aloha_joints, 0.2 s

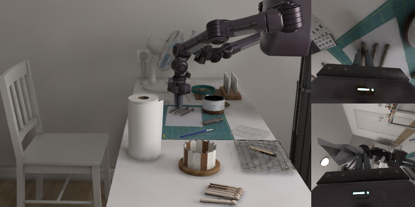R joints -31 56 0 111 0 46 121, 455 -224 276, 59 77 24, 36 2 -93, 3. L joints 77 -16 -119 41 -63 10 28, 515 -77 21, 0 0 -100, -83 56 0, 11. Torso joints 752. Base. Camera 441 1961 687, 9 -95 -31, -100 -9 0
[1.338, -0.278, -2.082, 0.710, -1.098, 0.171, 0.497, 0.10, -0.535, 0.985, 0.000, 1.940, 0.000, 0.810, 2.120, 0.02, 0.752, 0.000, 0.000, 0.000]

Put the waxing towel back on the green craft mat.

[1.331, -0.285, -2.088, 0.691, -1.095, 0.178, 0.491, 0.20, -0.534, 0.984, -0.001, 1.940, -0.001, 0.809, 2.120, 0.00, 0.752, 0.000, 0.000, 0.000]
